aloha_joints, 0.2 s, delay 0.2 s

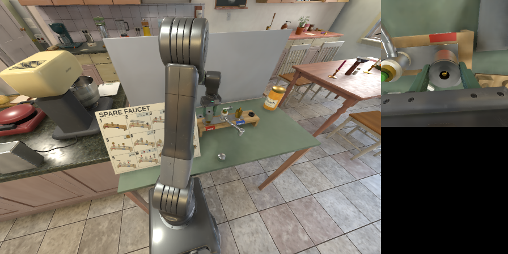R joints 26 34 83 0 63 -27, 481 -278 149, 0 0 -100, -1 100 0, 53. Torso joints 540. Base. Head -14 46. Camera -90 -20 662, 68 -16 -72, -24 -97 0
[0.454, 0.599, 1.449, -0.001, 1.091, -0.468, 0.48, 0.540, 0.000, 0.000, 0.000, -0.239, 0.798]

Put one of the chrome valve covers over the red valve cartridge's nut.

[0.453, 0.634, 1.473, -0.001, 1.032, -0.467, 0.39, 0.540, 0.000, 0.000, 0.000, -0.239, 0.798]
